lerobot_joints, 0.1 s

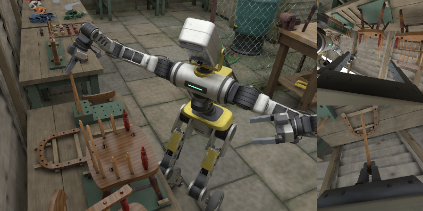R joints 122 78 -82 98 74 -104 43, 433 -495 521, 50 -31 -81, 52 85 0, 9. L joints 130 122 -94 122 148 -84 -48, 254 328 474, 38 -86 -34, 91 41 0, 110. Torso joints 311. Base. Camera 1049 451 1089, -67 -47 -58, -59 81 3
{"right_j1.pos": 122.4, "right_j2.pos": 77.9, "right_j3.pos": -82.3, "right_j4.pos": 97.7, "right_j5.pos": 74.1, "right_j6.pos": -104.1, "right_j7.pos": 42.6, "right_grip.pos": 8, "left_j1.pos": 129.6, "left_j2.pos": 122.1, "left_j3.pos": -93.5, "left_j4.pos": 121.8, "left_j5.pos": 147.7, "left_j6.pos": -84.2, "left_j7.pos": -47.7, "left_grip.pos": 100, "t1.pos": 311.3, "forward.pos": 0.0, "left.pos": 0.0, "turn_left.pos": 0.0}

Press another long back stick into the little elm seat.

{"right_j1.pos": 120.9, "right_j2.pos": 67.2, "right_j3.pos": -81.9, "right_j4.pos": 92.6, "right_j5.pos": 74.2, "right_j6.pos": -105.0, "right_j7.pos": 48.6, "right_grip.pos": 0, "left_j1.pos": 129.6, "left_j2.pos": 122.0, "left_j3.pos": -93.5, "left_j4.pos": 121.7, "left_j5.pos": 147.8, "left_j6.pos": -84.2, "left_j7.pos": -47.7, "left_grip.pos": 100, "t1.pos": 311.3, "forward.pos": 0.0, "left.pos": 0.0, "turn_left.pos": 0.0}
